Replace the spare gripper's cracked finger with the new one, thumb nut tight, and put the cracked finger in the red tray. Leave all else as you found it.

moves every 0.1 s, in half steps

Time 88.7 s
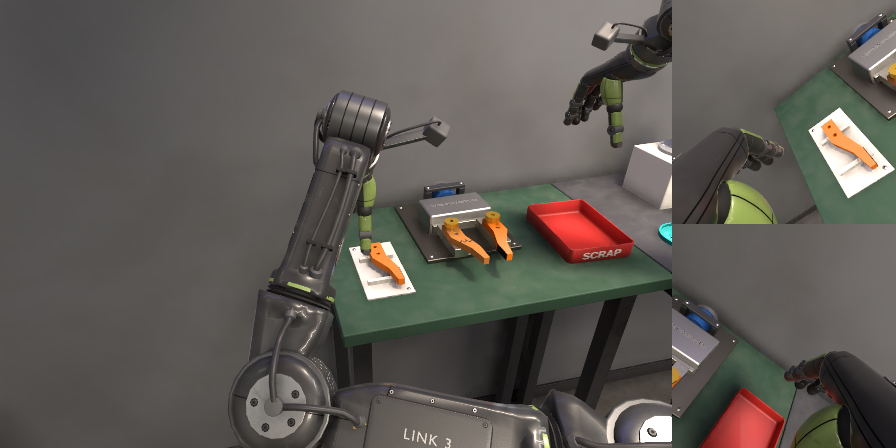C531 R606574437501600500483500599096t515488623i521606624m504606625r487607622l472604602e676558389 L501592397500600499518499402096t515512623i521394624m504394625r487393622l472396602e482590319

R502498499 L502498499
B502503502
B506512509
B512523518
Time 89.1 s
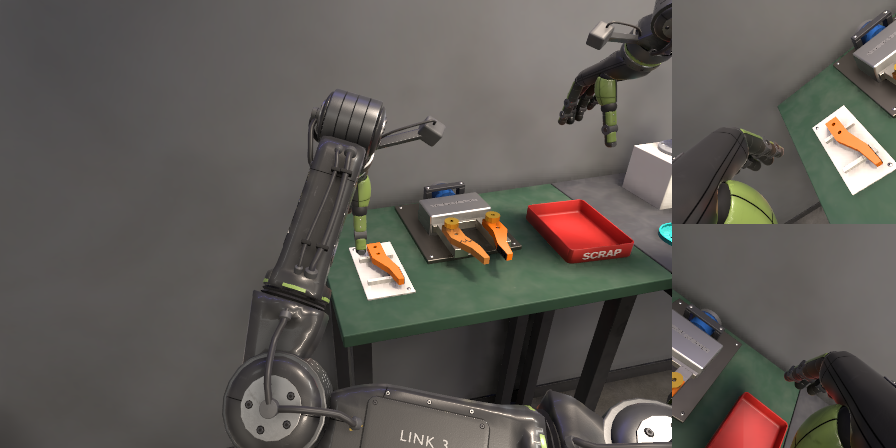C531 R602574438500600500481500598096t515488623i521606624m504606625r487607622l472604602e672558391 L498591396500600499520499402096t515512623i521394624m504394625r487393622l472396602e480590318

B517534526
B521544532
B524551537
L499498497 B526555541
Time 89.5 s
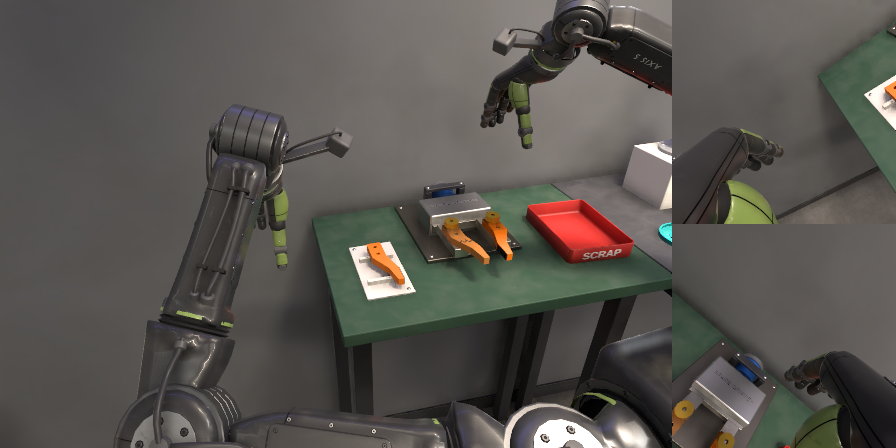C531 R565574441501600500471500596096t515488623i521606624m504606625r487607622l472604602e644558401 L466592389500600499530499405096t515512623i521394624m504394625r487393622l472396602e460590310

B527557542
B527556541
B525552539
B522546535
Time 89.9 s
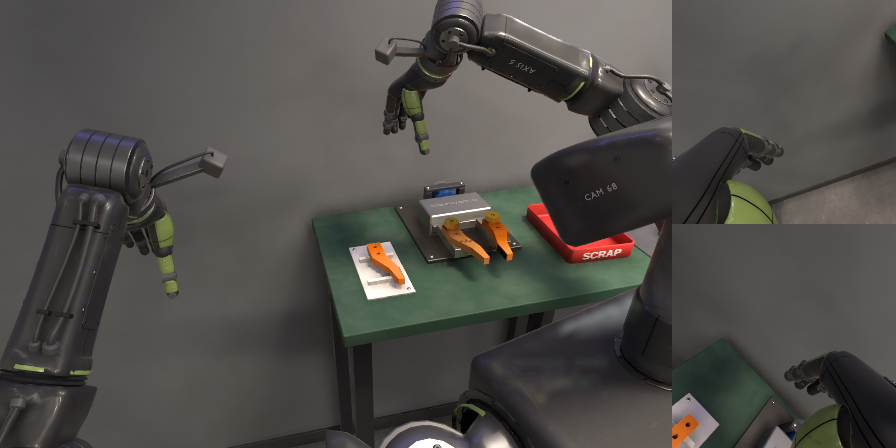C531 R522574441501600500460500592096t515488623i521606624m504606625r487607622l472604602e606558410 L430593376501600499541499409096t515512623i521394624m504394625r487393622l472396602e434590297

B518538528
B513528521
B508516513
hold
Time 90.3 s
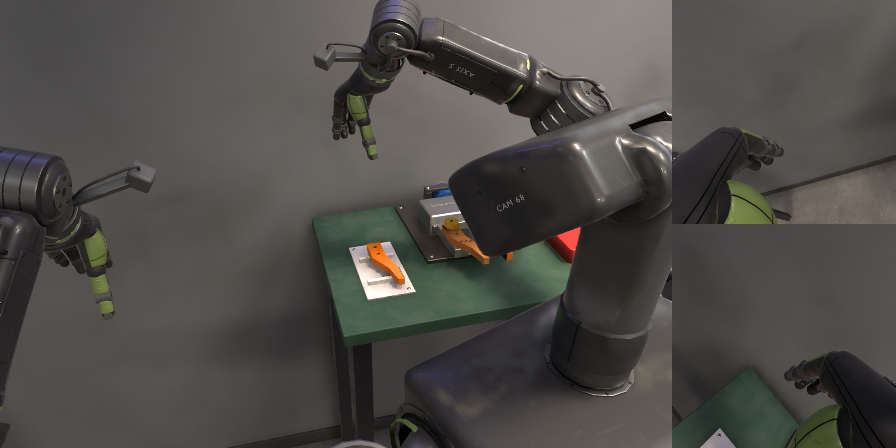C531 R503574438501600500455500589096t515488623i521606624m504606625r487607622l472604602e586558414 L415592369501600499546499411096t515512623i521394624m504394625r487393622l472396602e421590289

hold
hold
hold
hold
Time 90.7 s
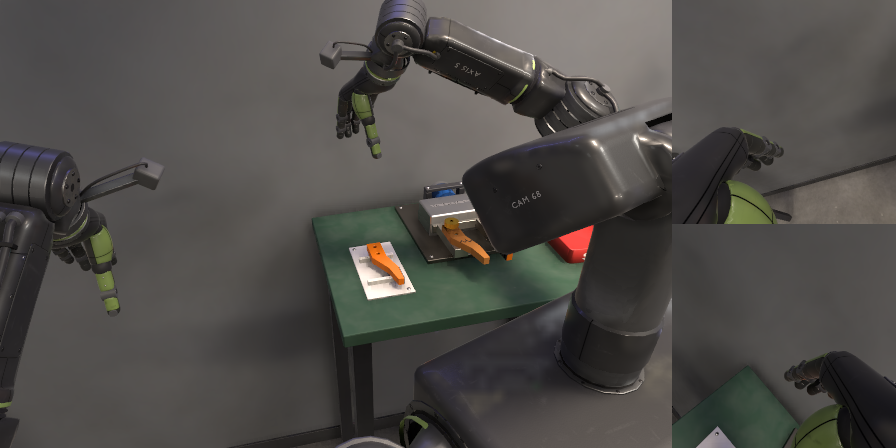C531 R505574438501600500455500589096t515488623i521606624m504606625r487607622l472604602e585558413 L417592369500600499546499411096t515512623i521394624m504394625r487393622l472396602e421590289

hold
hold
hold
hold
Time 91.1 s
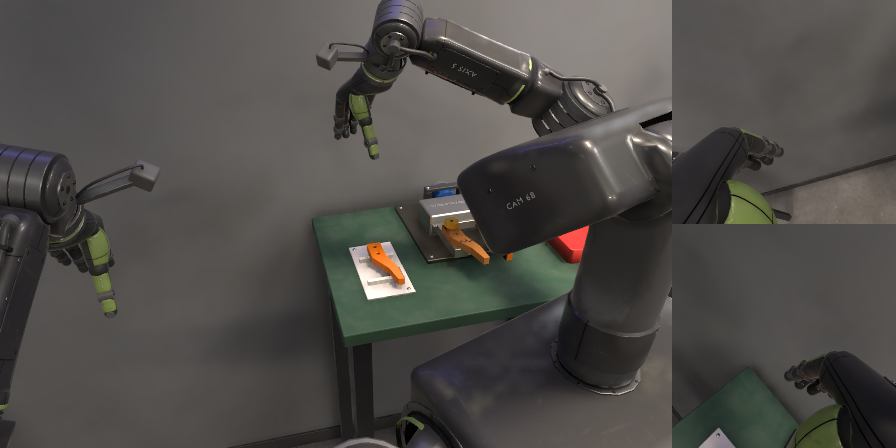C531 R504574438501600500455500589096t515488623i521606624m504606625r487607622l472604602e585558413 L416592369500600499546499411096t515512623i521394624m504394625r487393622l472396602e421590289

hold
E496500
E477500
E446500
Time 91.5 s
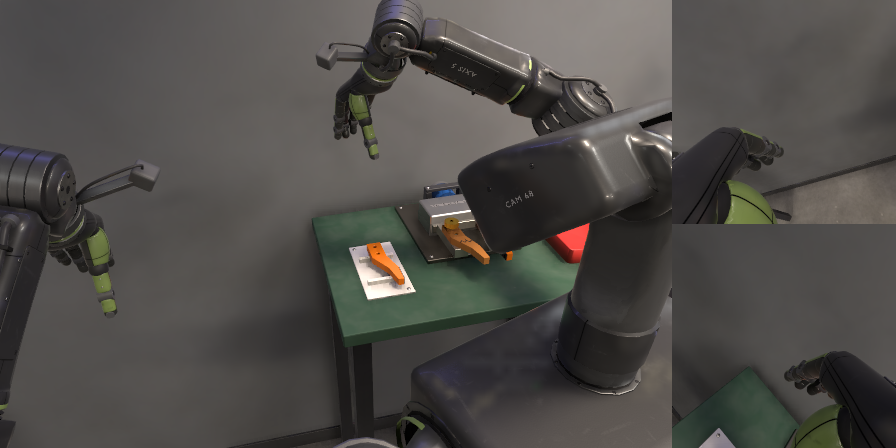C531 R504574438501600500455500589096t515488623i521606624m504606625r487607622l472604602e585558413 L416592369501600499546499411096t515512623i521394624m504394625r487393622l472396602e421590289

E414500
E394500
E393500
E412500
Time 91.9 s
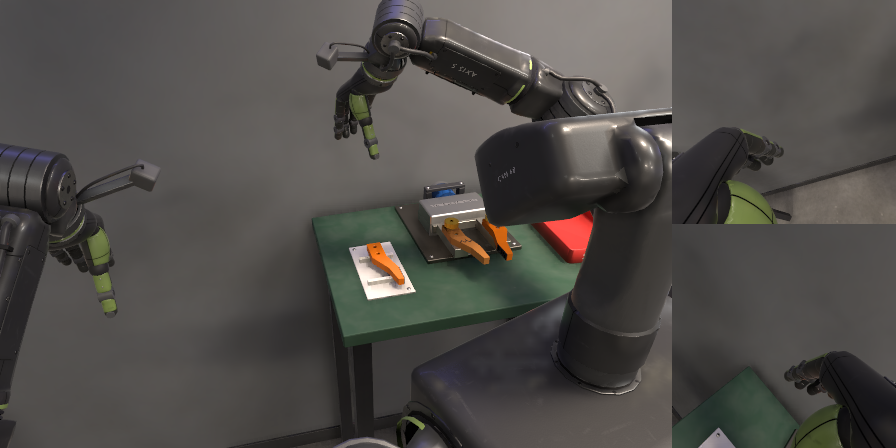C531 R504574438501600500455500589096t515488623i521606624m504606625r487607622l472604602e585558413 L416592369500600499546499411096t515512623i521394624m504394625r487393622l472396602e421590289

E444500
hold
hold
hold
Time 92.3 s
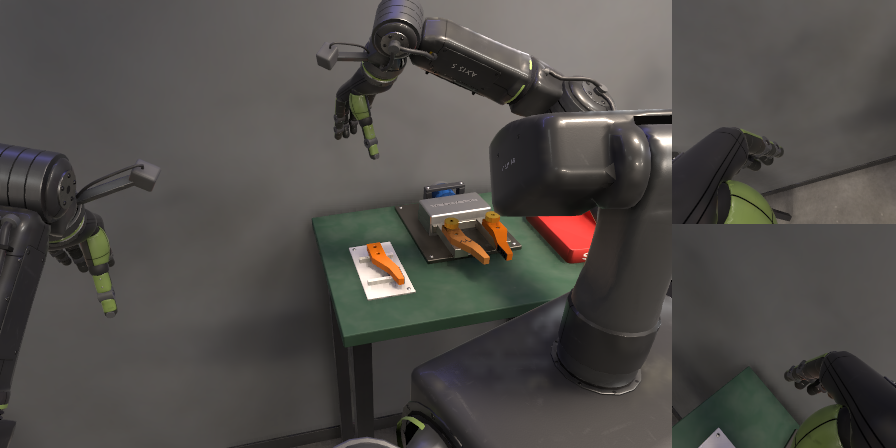C531 R504574438501600500455500589096t515488623i521606624m504606625r487607622l472604602e585558413 L416592369500600499546499411096t515512623i521394624m504394625r487393622l472396602e421590289

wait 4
Rr500499500
Ri501500500m501500500r500480501l501492504
Ri502500500m502500500r501448487l503463506
Rr502437457l507439486
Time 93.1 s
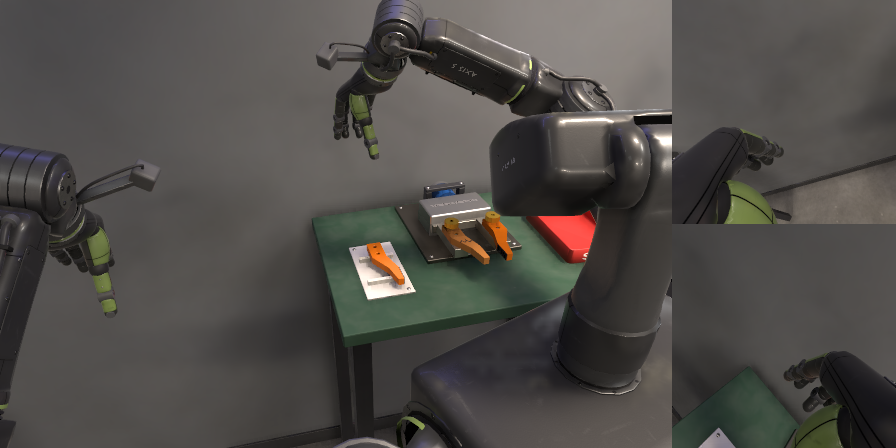C531 R504574438501600500455500589096t515488623i522605624m505606625r488570618l473581609e585558413 L416592369500600499546499411096t515512623i521394624m504394625r487393622l472396602e421590289

Ri502500500r502456447l507444457
Rr502484459l505472452
Rr501498486l501496471
Rr500500498l500501493
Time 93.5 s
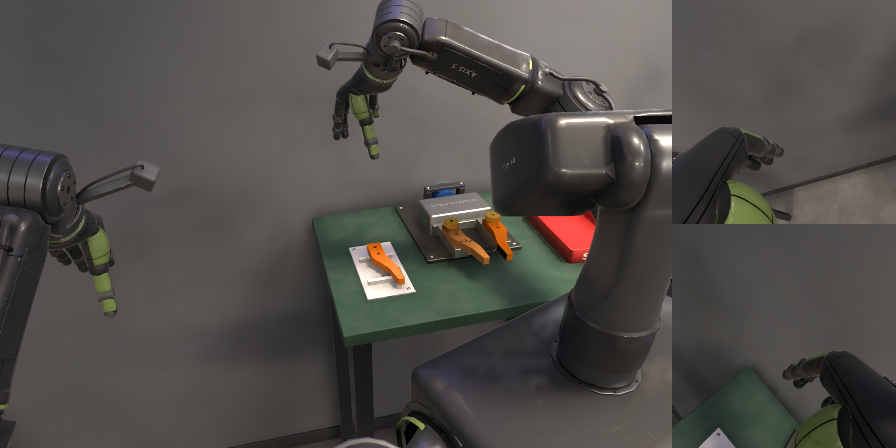C531 R504574438501600500455500589096t515488623i524605624m506606625r490540569l479539562e585558413 L416592369500600499546499411096t515512623i521394624m504394625r487393622l472396602e421590289

R504500500500502500500t500505501i500493501m500494500r500500497l500500497
R512506501500514500500t500512501i500485501m500488500l500500498
R522512500500528500500t500512501i500486501m500488500
R532520499500546500500t500513500i500489500m500488500
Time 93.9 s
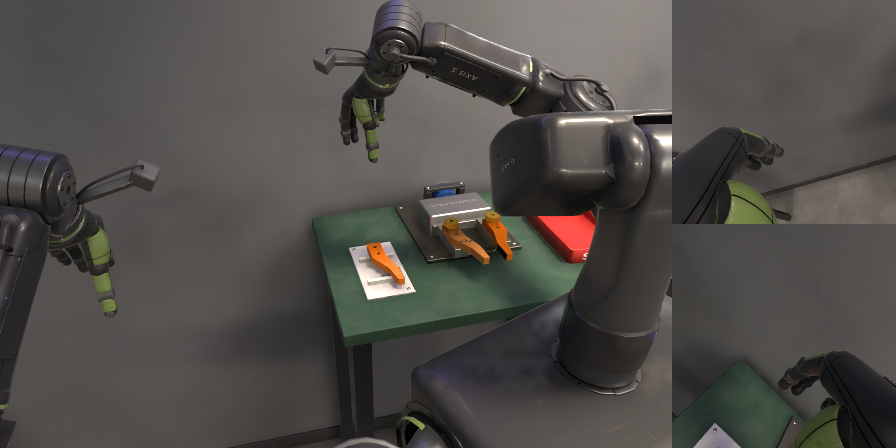C531 R507576438501600500469500595078t515499624i524591626m506595625r490540566l479539560e585558413 L416592369501600499546499411096t515512623i521394624m504394625r487393622l472396602e421590289

R540526500500558500500t500512500i500489500m500488500e507478487
R542530500500564500500t500513500i500489500m500488500e510460475
R546530500500568500500t500513500i500489500m500488500e505454467
R546530502500568500500t500512500i500489500m500488500e497456466
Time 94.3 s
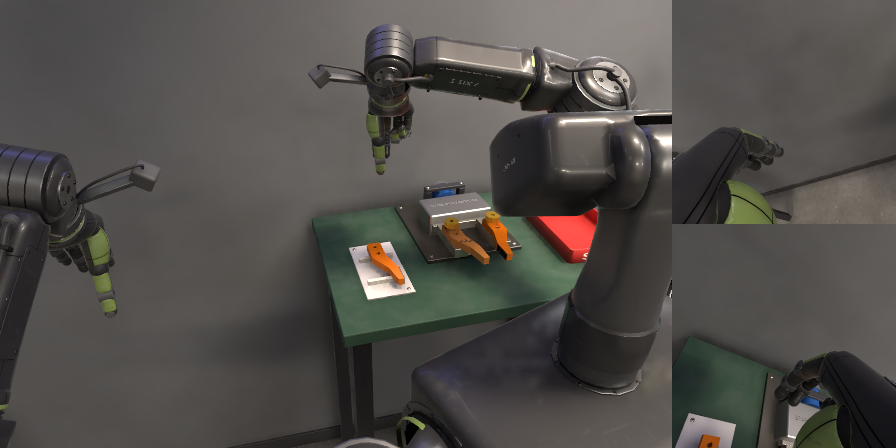C531 R516584439500600500518500598050t515514624i524578626m506580625r490540566l479539560e587551409 L416592369501600499546499411096t515512623i521394624m504394625r487393622l472396602e421590289

R544530502500568500500t500510500i500495500m500490500e489460465
R544530502500568500500t500502500i500495500m500495500e483462463
R544530502500568500500t500502500m501497500e479468466
R546530502500568500500t500502499i500496499m500498499e480486482
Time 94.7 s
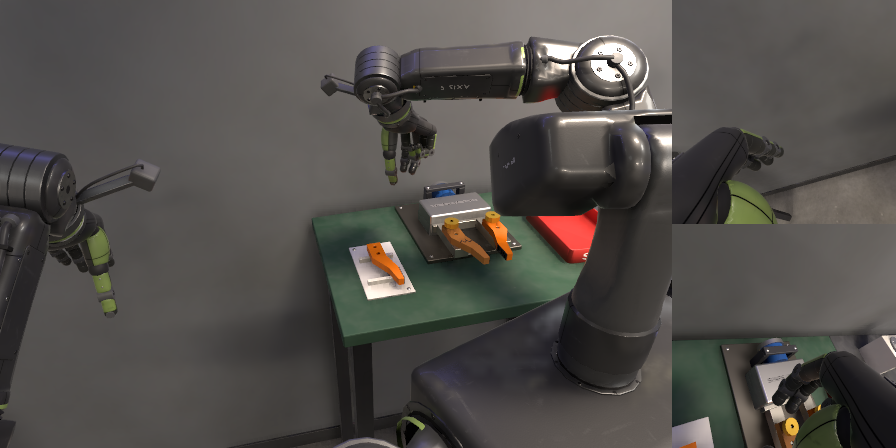C531 R525591439500600500564500577037t515520624i524572626m506572625r490540566l479539560e585543402 L416592369501600499546499411096t515512623i521394624m504394625r487393622l472396602e421590289

R546532500500568500500t501513497i499492498m500493498r500501498l500500498e482504500
R544532502500568500500t500504499i500498499m500498499r500500499l500500499
R544532502500566500500t501510498i499496499m500495499r500501498l500500498
R544532502498568500500t499494502i500505501m500504501r500500501l500500501e493516513
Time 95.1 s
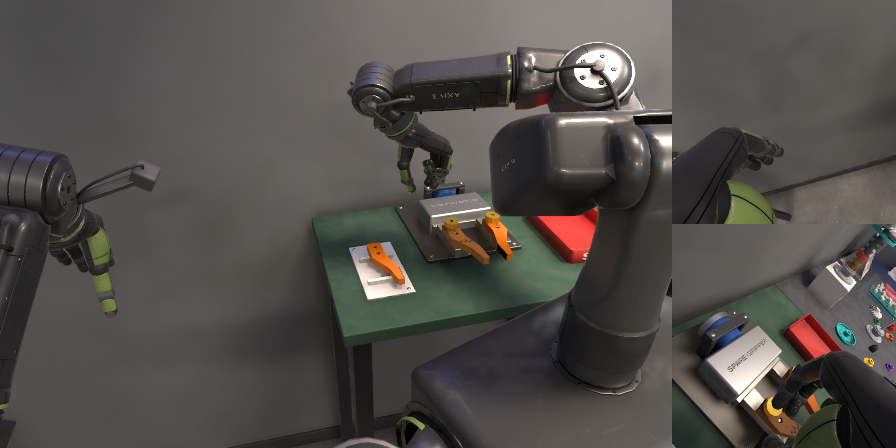C531 R535598439500600501594500535023t516529622i523567624m506568624r490540565l478539558e582545403 L416592369500600499546499411096t515512623i521394624m504394625r487393622l472396602e421590289

R544530500498568500500e492508505
R544530500500566500500e494504503
R546530502500566500500e501506506
R544530502498566500500e507512513
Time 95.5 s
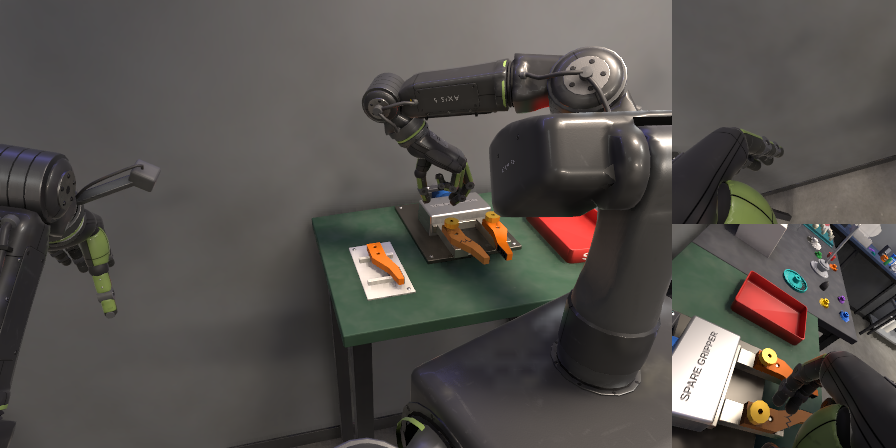C531 R544605440500600500599500485034t515522625i523571625m506572625r490540566l478539559e582547404 L416592369501600499546499411096t515512623i521394624m504394625r487393622l472396602e421590289

R542530502498562500500e514514517
R534524501500550500500
R526516500500538500500
R514506499500520500500
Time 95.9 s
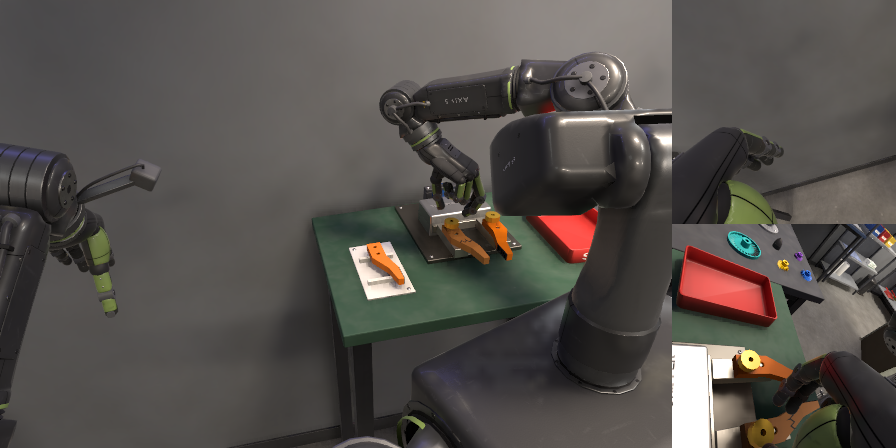C531 R551610440500600500588500452034t515522625i523571625m506572625r490540566l478539559e586549407 L416592369500600499546499411096t515512623i521394624m504394625r487393622l472396602e421590289

hold
hold
hold
hold
R506498499
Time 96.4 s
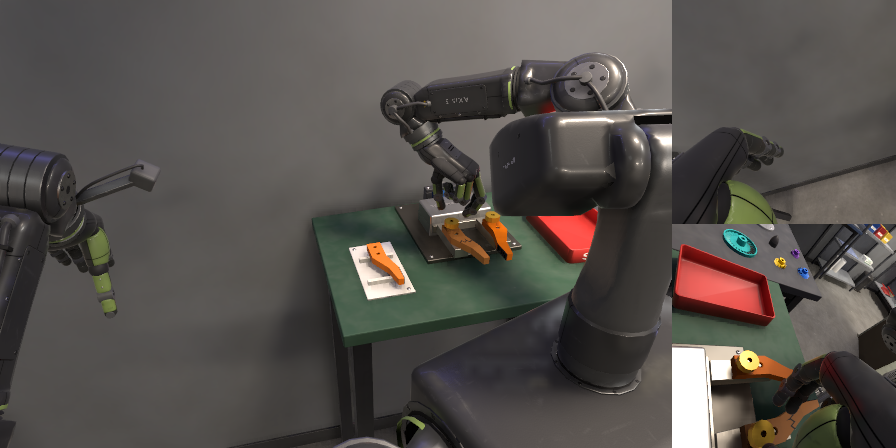C531 R551610440500600500587500451034t515522625i523571625m506572625r490540566l478539559e586549407 L416592369501600499546499411096t515512623i521394624m504394625r487393622l472396602e421590289

hold
hold
hold
R500506500500510500500
